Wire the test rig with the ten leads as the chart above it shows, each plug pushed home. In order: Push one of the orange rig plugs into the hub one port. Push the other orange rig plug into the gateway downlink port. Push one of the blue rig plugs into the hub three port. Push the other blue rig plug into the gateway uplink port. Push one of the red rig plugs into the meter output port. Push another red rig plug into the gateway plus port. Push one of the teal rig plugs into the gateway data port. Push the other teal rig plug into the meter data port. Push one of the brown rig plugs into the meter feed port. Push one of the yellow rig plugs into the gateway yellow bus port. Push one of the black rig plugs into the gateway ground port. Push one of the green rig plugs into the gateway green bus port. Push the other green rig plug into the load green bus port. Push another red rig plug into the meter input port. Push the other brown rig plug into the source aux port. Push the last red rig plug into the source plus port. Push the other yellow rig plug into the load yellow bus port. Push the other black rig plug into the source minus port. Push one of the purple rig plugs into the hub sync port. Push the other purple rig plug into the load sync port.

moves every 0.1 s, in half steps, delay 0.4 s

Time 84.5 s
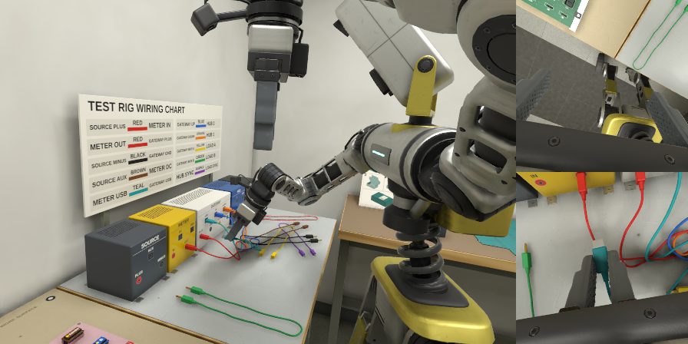C511 R482589452453587515531500595015e544564501 L503509348500600500505500600110e542481293

R456500513
R474500508
hold
hold
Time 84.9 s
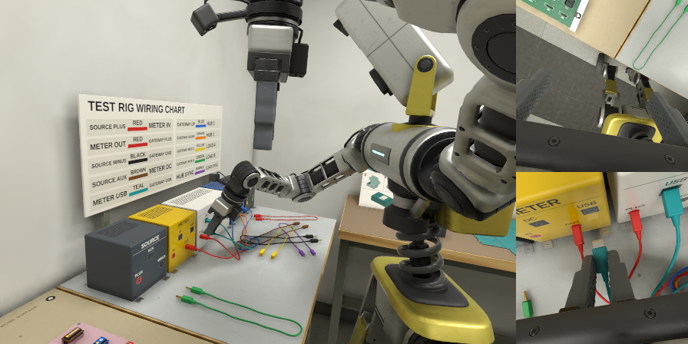C511 R467589459453587516533500594015e541562500 L503509348500600500505500600110e542481293

hold
hold
R500502500
R497502501502500501500
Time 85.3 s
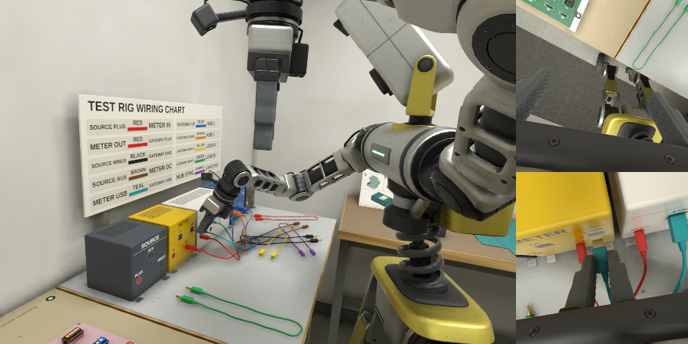C511 R462589460453587516533500594015e538560499 L503509348500600500505500600110e542481293

R496502500
R494500499
R493500501
R492500503499500502500
R494500504
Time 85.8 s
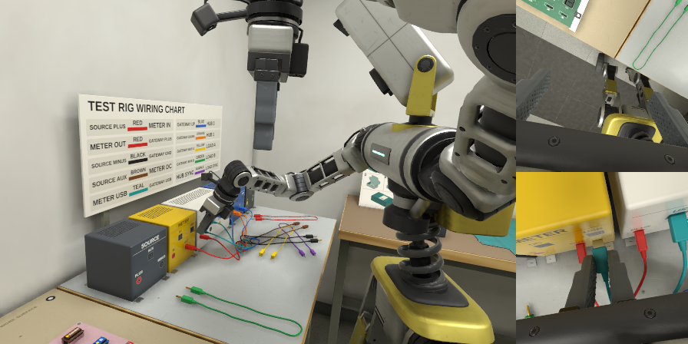C511 R462590460453587517533500594015e538561499 L503509348500600500505500600110e542481293

R495500502
R495500502
R492500503
hold
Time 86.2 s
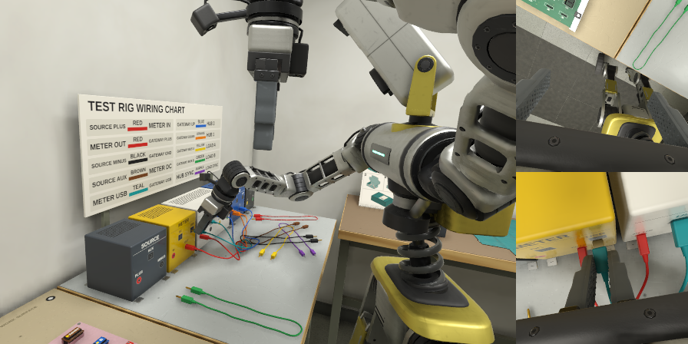C511 R461590460452586516533500595015e538560499 L503509348500600500505500600110e542481293

R492500503
R489502504
hold
hold
